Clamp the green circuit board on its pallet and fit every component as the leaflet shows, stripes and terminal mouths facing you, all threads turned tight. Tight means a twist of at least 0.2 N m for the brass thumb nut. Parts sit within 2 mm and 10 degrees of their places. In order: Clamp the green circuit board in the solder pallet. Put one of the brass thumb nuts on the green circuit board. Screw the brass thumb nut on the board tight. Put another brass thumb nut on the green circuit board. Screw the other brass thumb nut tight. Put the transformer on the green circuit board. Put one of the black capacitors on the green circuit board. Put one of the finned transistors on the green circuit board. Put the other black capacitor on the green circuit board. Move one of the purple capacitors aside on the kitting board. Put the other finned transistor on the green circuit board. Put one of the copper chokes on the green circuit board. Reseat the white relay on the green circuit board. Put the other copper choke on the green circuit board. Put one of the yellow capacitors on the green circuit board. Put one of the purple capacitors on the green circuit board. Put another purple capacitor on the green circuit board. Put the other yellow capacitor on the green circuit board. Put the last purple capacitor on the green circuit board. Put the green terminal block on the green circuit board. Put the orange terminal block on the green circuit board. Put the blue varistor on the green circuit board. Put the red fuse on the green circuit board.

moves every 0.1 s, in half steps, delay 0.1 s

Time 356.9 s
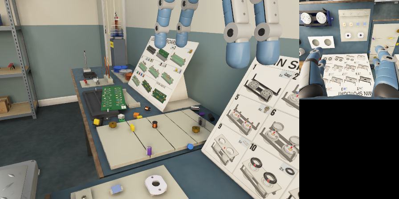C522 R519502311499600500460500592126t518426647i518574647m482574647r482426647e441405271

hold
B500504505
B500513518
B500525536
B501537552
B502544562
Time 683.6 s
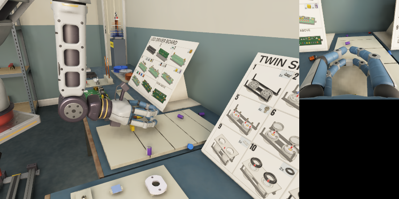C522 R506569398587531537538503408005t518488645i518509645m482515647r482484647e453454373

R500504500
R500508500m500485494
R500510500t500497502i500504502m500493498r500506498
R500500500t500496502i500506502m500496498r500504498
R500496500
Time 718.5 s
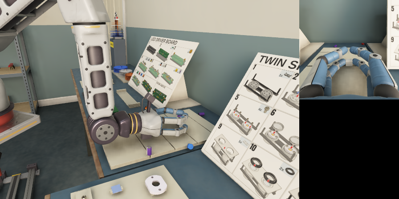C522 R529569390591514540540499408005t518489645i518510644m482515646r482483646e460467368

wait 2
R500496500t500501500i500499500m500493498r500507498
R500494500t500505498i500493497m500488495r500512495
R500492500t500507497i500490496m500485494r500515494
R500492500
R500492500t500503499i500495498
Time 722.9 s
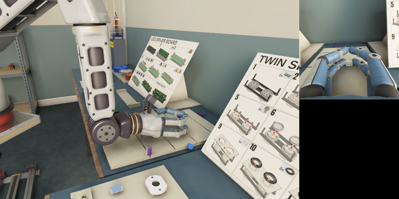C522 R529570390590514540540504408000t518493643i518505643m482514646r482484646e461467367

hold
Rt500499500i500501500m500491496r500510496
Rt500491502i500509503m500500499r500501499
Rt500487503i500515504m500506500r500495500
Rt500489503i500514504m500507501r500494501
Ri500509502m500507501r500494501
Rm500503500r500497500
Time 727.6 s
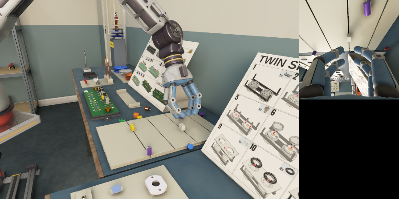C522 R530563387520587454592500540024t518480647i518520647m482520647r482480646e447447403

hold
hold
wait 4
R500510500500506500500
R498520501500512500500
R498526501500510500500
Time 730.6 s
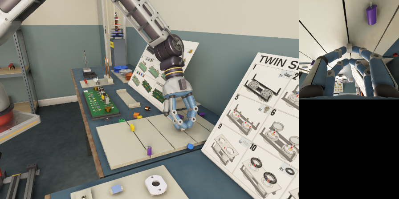C522 R530572387517587453594500534008t518489646i518513646m482505646r482494646e452452404

hold
R498488501i500480491
R496466501
R480452512
R456454527500498500500
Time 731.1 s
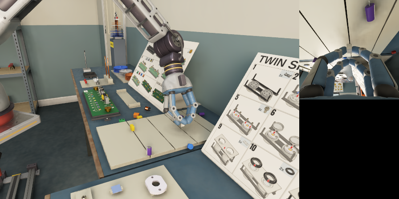C522 R529567388517587453594500533007t518489646i518513646m482504646r482494646e450450404

R430466545
R410484555500498500500
R400498559500496500500
R399500560
R399500562501498502500
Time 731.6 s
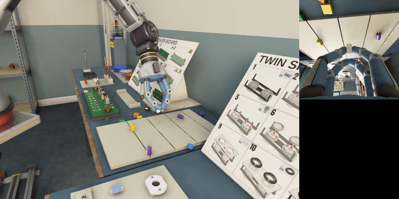C522 R505561402519586453593499536007t518489646i518513646m482504646r482494646e433436411

R399502562501496502500
R400502559
R400500559501498502500
R406500558501498502500
R415502553501498502500
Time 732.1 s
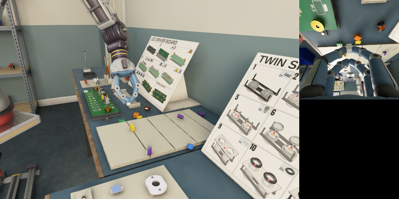C522 R479561417520586454592499539007t518489646i518513646m482504646r482494646e419430418

R428506546
R440512536
R457520525
R477528515501498502500
R491526507
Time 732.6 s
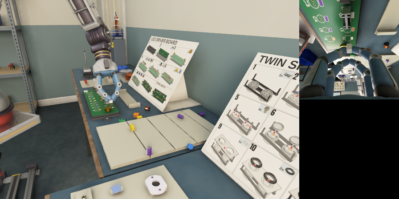C522 R465565426520586454592500540007t518489646i518513646m482504646r482494646e415429424

hold
hold
hold
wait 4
R500502500
R500506500
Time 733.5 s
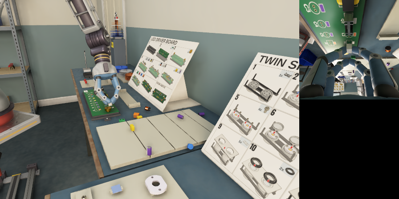C522 R464567426520587454591500540007t518489646i518513646m482504646r482494646e416430425

R500508500
R500506500
R500504500
R500506500
R500506500
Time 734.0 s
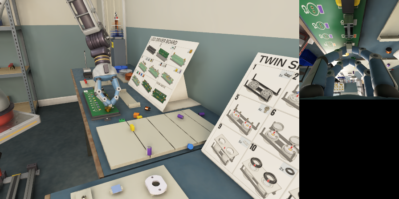C522 R465569426520587454592500540007t518489646i518513646m482504646r482494646e417431426

R500506500
R500506500
R500508500
hold
hold
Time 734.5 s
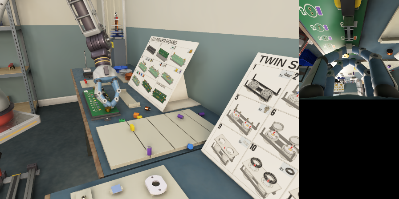C522 R465570426520587454591500540007t518489645i518513646m482504646r482494646e418432427

R500500500
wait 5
Rt500507497i500490496m500490495r500510495
Rt500501500i500499500m500499500r500501500
Rt500499500i500501500m500501500r500499500
hold
Rt500499499i500500499m500501499r500500499
Rt500499500i500501500r500499500
Rt500495500i500505500m500505500r500496500
Rt500491500i500509500m500512500r500488500
Rt500491501i500509501m500514501r500487501
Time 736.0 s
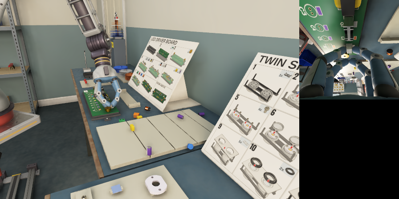C522 R465570426520587454591500540017t518484646i518517646m482509646r482490646e418432427

Rt500495501i500505501m500511501
Ri500501501
Ri500499500r500498500
hold
Rm500501500
R502488499
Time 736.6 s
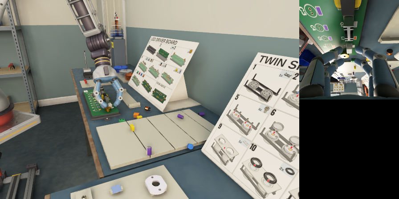C522 R465570426520587454591500540030t518477647i518523647m482522647r482478647e418432427

R506468500500498500500
R528462503500490500500
R560470506500480500500
R587482506500466500500
R602492508500456500500
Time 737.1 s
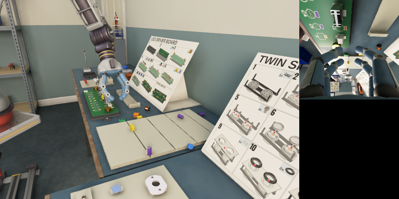C522 R476563427526587458585500553030t518477647i518523647m482522647r482478647e417430423

R605498510499454498500
R596500510499458498500
R581504508499466498500
R568512506499474498500
R547520503500484500500
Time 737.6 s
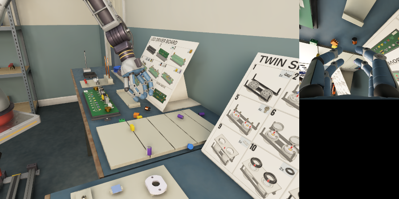C522 R500564430539587469562500578030t518477647i518523647m482522647r482478647e426434421

R523528502500492500500
R506524500
R501512502
hold
R500500500
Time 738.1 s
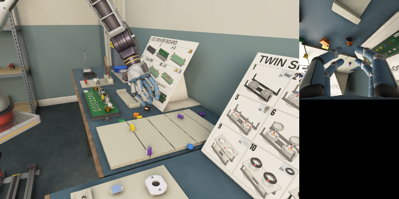C522 R503568430540587470559500580030t518477647i518523647m482522647r482478647e430437422

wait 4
R500510500500498500500
R500520500
R500526500500498500500
R500524500
R502518499
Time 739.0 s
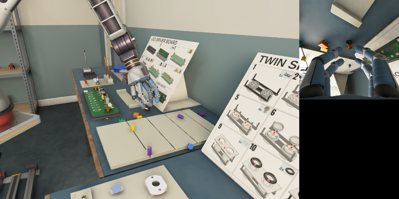C522 R503572430540587471558500581030t518477647i518523647m482522647r482478647e432439423

R500514500
R500508500
hold
R500502500
hold
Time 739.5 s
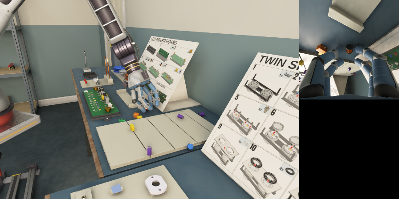C522 R503575430540587471558500581029t518477647i518523647m482522647r482478647e433441424

hold
R500498500
hold
R500498500
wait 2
Rt500504500i500496500m500497500r500504500
Rt500507500i500493500m500493500r500507500
Rt500510500i500490500m500490500r500510500
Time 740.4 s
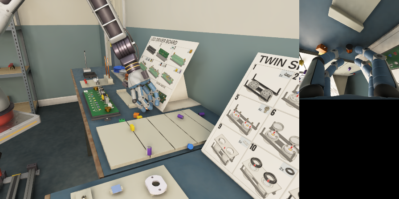C522 R503575430540587471558500581023t518481647i518520647m482520647r482481647e433440424

Rt500505500i500495500m500495500r500506500
Rt500505500i500495500m500495500r500505500
Rt500503498i500495498m500496498r500505498
Rt500509496i500487494m500488495r500512494
Rt500514493i500479490m500482491r500518490
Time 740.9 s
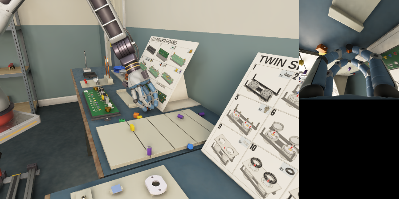C522 R503575430540587471558500581011t518487646i518514646m482509645r482492645e433440424

R501490498r500515492
R501470496t500515494i500479491m500487494r500513494
R509460479500512500500
R517466451500534500500t500514494
R526480432500548500500
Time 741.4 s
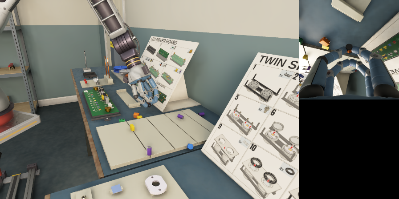C522 R505568425537587467567500574009t518488646i518513646m482506643r482495643e431438420

R525492428500552500500
R523500435500548500500
R521506442500540500500
R518510453500530500500
R514512463500518500500
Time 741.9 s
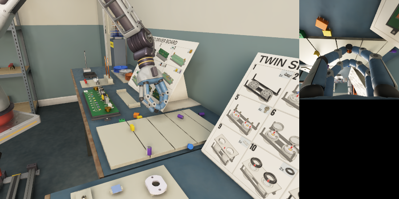C522 R510568410522587456589500545009t518488646i518513646m482506643r482495643e438441416

R510510476
hold
hold
R500500500
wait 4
R500502500
R500508500
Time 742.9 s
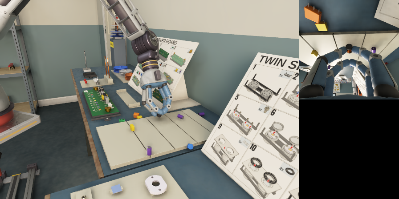C522 R512569406520587455591500541009t518488646i518513646m482506643r482495643e441443414

R500512500
R500512500
R500508500
R500506500
R500506500
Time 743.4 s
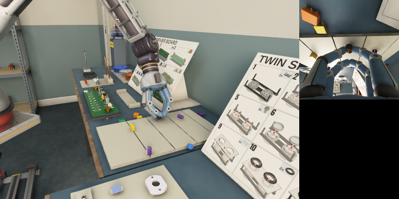C522 R512572406520587455591500541009t518488646i518513646m482506643r482495643e442445414

R500506500
R500500500
hold
hold
hold
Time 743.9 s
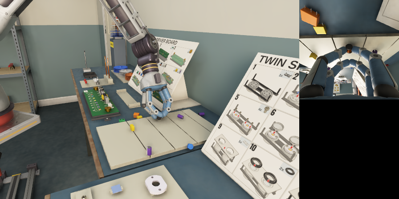C522 R512572406520587455591500541009t518488646i518513646m482506643r482495643e442445414

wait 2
Rt500509496i500486494m500491496r500508496
Rt500502499i500497499m500498499r500502499
Rt500499500i500501500m500501500r500499500
hold
Rt500499500m500501500r500499500
Rt500499500i500501500
Rt500496500i500503500m500503500r500497500
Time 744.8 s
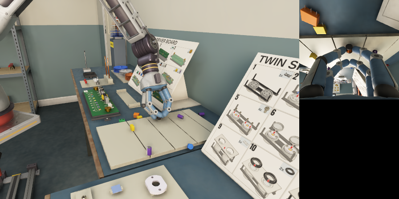C522 R512572406520587455591500541014t518485646i518516647m482508644r482493644e442445414

Rt500492500i500508500m500509501r500490501
Rt500490500i500510500m500514502r500485502
Rt500492500m500514502r500485502
Ri500504500r500490502
Rm500505501
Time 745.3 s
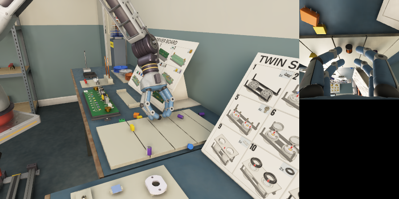C522 R512572406520587455591500541035t518474647i518526647m482523646r482477646e442445414

Rr500497501
hold
R500494500500502500500m500501500
R500478500501506498500
R500468500503514495500
R502476499510534491500
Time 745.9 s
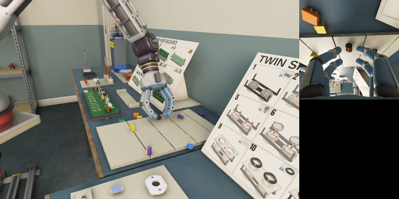C522 R512570406520587455592499539036t518474647i518526647m482526646r482474647e441444414

R502490499517554487500
R504494499520566482500
R501494498520570482500
R504494499520570484500
R503496497519572486500
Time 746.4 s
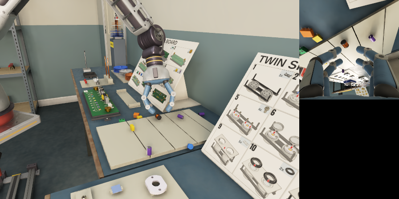C522 R512566406509591461597484484036t518474647i518526647m482526646r482474647e442443410

R503498497519572486500
R501496498518572489500
R501496498518572491500
R503496497516574491500
R501496496517574493500
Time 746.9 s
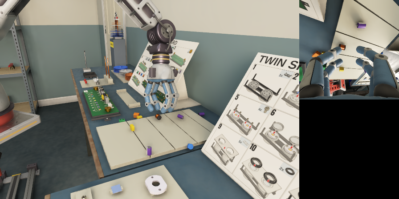C522 R513565406497597474564482425036t518474647i518526647m482526646r482474647e444444405

R501498498517574495500
R503498497516574498500
R503498497515572502500
R503496495516572504500
R501498498516574504500
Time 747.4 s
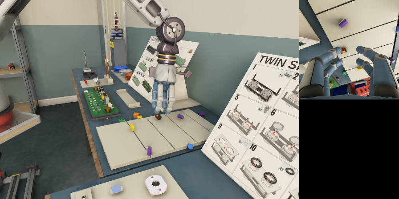C522 R513565405488599494501494400036t518474647i518526647m482526646r482474647e446445399

R501498498514574506500
R501502498513572511500
R501504498514568513500
R501504498514564513500
R501502498512556513500
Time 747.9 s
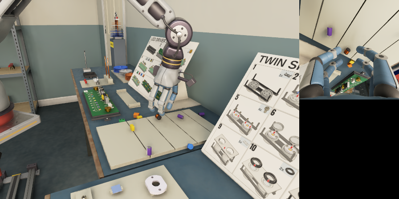C522 R513565405482597516439502421036t518474647i518526647m482526646r482474647e449447392

R501506498510544512500
R502512499507532509500
R500512500504522507500
R500508500
hold
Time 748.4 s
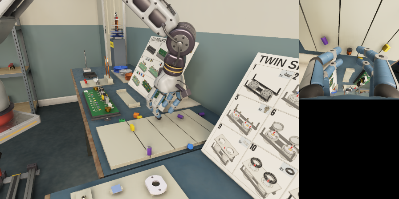C522 R513567406481594528417500444036t518474647i518526647m482526646r482474647e450449389

R500500500500500500500
hold
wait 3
R501500502501486496500t500502500i500497500m500498500r500503500
R503500503503470489500
R504498507503454482500t500507498i500490497m500490497r500510497
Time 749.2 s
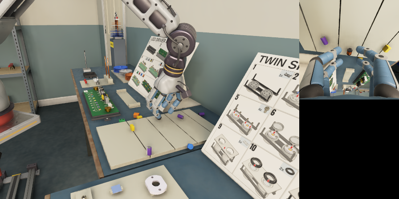C522 R514567406482594527423503437033t518475646i518524647m482525646r482476647e451449389

R505496509503442480500t500502500i500499500m500498500r500501500
R505496511502434479500t500504499i500494499m500494499r500506499
R505498511504432478500t500499501i500503501m500503501r500497501
R504498513504430478500m500502501
R502498514502428479500
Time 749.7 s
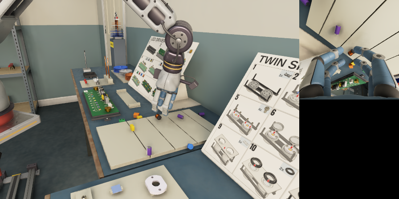C522 R515566408486596522466516407025t518479646i518520646m482520646r482480646e449448392

R499496513501428481500
R498496513501428481500
R496498514501426483500
R496498514501426483500
R495498512500426485500
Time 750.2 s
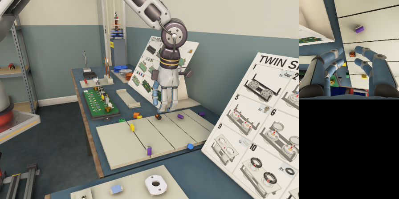C522 R514566412490598515541518410028t518478646i518522646m482522646r482478646e446445396

R493498510500426485500
R491500511499428488500
R490500507499428488500
R490500507499426488500
R490500507499426490500
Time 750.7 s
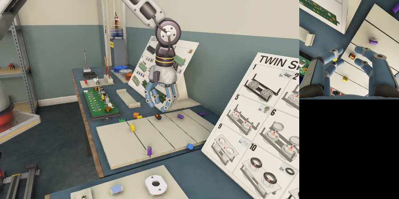C522 R512565414494599509589509456028t518478646i518522646m482522646r482478646e443443399

R489500505497426490500
R488500503497426490500
R488500501498432492500
R490504501496440495500
R491502498496448495500
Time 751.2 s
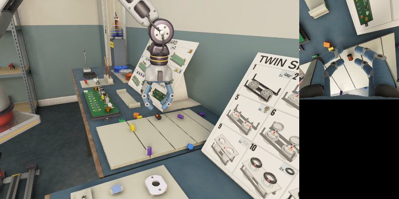C522 R509566415497600505598502518028t518478646i518522646m482522646r482478646e441440401

R491502498497456497500
R496506499499470498500
R498510501499482498500
R498508499
R500502500500498500500
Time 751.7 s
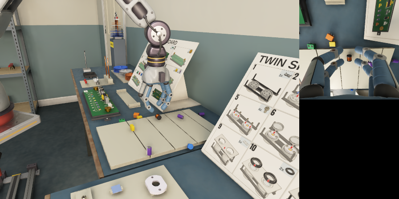C522 R508567414499600503591500542028t518478646i518522646m482522646r482478646e440440401

R500500500
hold
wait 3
R500510500
R499520498
R499526498
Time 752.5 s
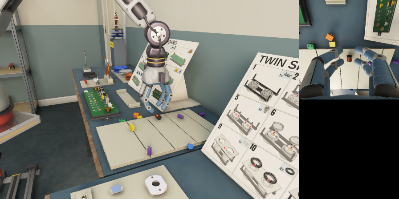C522 R508569414499600503591500542028t518478646i518522646m482522646r482478646e441441401

R500524500
R500520500
R498514501
R500508500
R500504500
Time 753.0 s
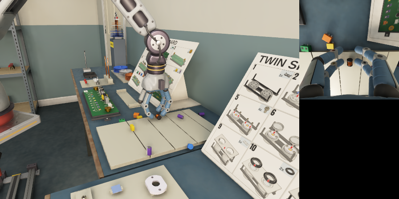C522 R508574414498600503591500542028t518478646i518522646m482522646r482478646e444443401

R500502500
hold
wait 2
Rm500491500r500508500
hold
Rm500491499r500509499
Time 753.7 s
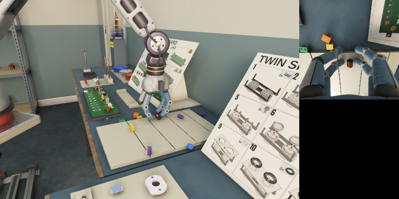C522 R508574414499600503591500542028t518478646i518522646m482516647r482483646e444443401

Rm500490498r500510499
Rm500489497r500510498
Rr500510498
Rr500511497
hold
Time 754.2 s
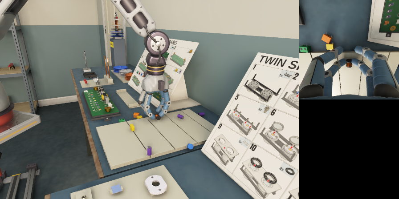C522 R508574414499600503591500542028t518478646i518522646m482514647r482485648e444443401

hold
R501478496502504501500
R499456488509508504500
R495452468526520509500
R492468450545532518500
R494480441560538520500
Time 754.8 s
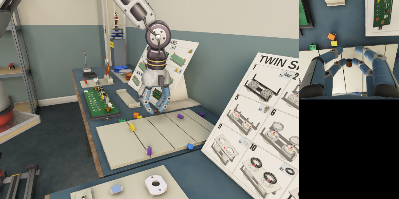C522 R507566410495599516595500532028t518478646i518522646m482514647r482486648e441440397

R494490443567538516500
R493496448567540510500
R492500450568542506500
R491500453568544499500
R489502453565546496500
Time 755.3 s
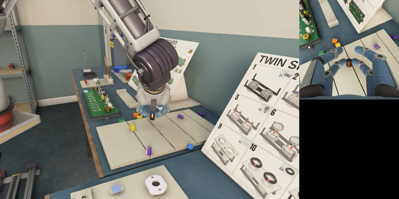C522 R505563397504566575600503492028t518478646i518522646m482514647r482486648e446448367

R485504456562548493500
R484506459559552489500
R483506461552558487500
R481506462546564485500
R478506465537568483500
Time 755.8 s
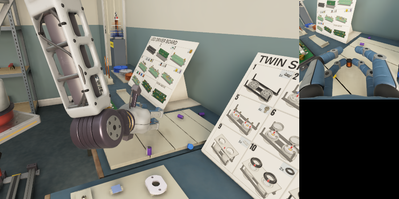C522 R502563386551521584584509447028t518478646i518522646m482514647r482486648e447459347

R478506467529570484500
R480504466512570484500
R481506468498566486500
R481506470487554491500
R484510473484544494500
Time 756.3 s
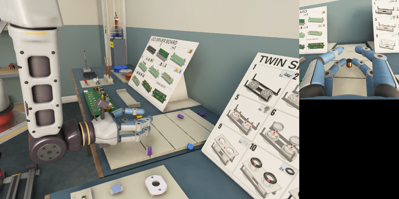C522 R498564376591506542541505409028t518478646i518522646m482514647r482486648e450466344

R488508474486532496500
R492510477489520497500
R496506485
hold
hold
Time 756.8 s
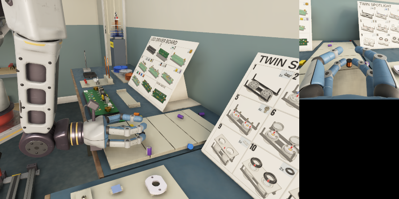C522 R496566371596507526526496404028t518478646i518522646m482514647r482486648e453469345

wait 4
R498502501
R498506501500502500500
R498510501
R498510501
R500508500
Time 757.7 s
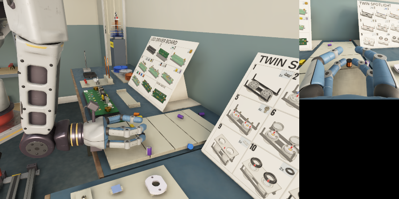C522 R496567371597507525525496403028t518478646i518522646m482514647r482486648e454470345

R502506501
R502504501
hold
R500502500498500501500
R500504500
